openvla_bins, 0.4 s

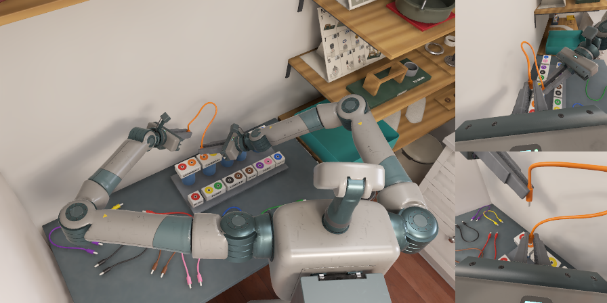R -97 -8 1699, -84 13 53, 31 -69 66, 13. L -154 -67 1618, 47 -11 88, 79 50 -36, 11. Base. Camera 1559, 3 -62 -78

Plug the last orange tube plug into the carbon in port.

130 123 157 142 92 89 0 131 168 187 131 112 106 1 128 128 128
